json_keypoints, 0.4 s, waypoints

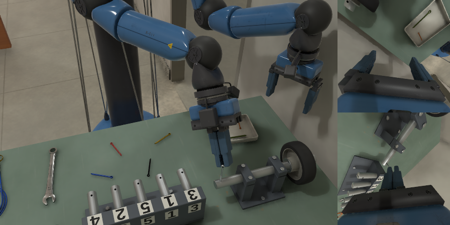R 657 208 129, 64 9 -76, 41 80 44, 6. L 479 434 117, 3 0 -100, -80 -60 -2, 94. Camera 1066 30 661, -73 11 -68, 16 99 -1
{"right": {"points": [580.2, 196.8, 221.0, 651.6, 197.5, 123.7, 662.2, 218.5, 135.1]}, "left": {"points": [475.3, 434.7, 237.1, 434.0, 399.7, 115.8, 524.7, 468.6, 118.5]}}

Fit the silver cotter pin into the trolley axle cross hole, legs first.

{"right": {"points": [580.3, 196.1, 212.6, 652.5, 200.4, 116.3, 660.7, 216.3, 125.3]}, "left": {"points": [475.2, 434.6, 237.1, 433.9, 399.6, 115.8, 524.6, 468.5, 118.6]}}
